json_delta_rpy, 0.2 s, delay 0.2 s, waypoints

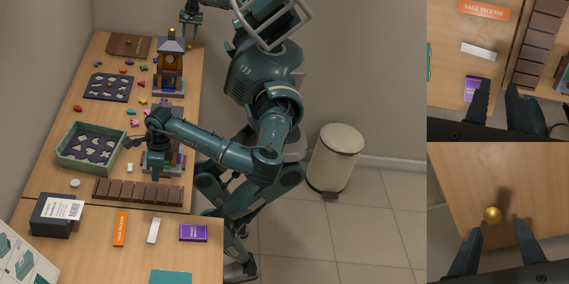R 198 -702 78, 1 2 -100, 98 -18 1, 41. L 422 350 218, 0 -1 -100, -18 -98 1, 21. Base. Camera 509 1291 1223, -19 -72 -67, -98 15 12

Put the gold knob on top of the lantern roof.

{"right": {"position": {"x": -4.7, "y": 5.3, "z": -35.8}, "rotation": {"roll": -0.1, "pitch": 0.1, "yaw": -0.3}, "grip": 0.40}, "left": {"position": {"x": -0.1, "y": 0.2, "z": -0.4}, "rotation": {"roll": 0.7, "pitch": -0.1, "yaw": 0.7}}, "base": {"forward": 0.5, "left": 0.6, "turn_left": 0.0}}
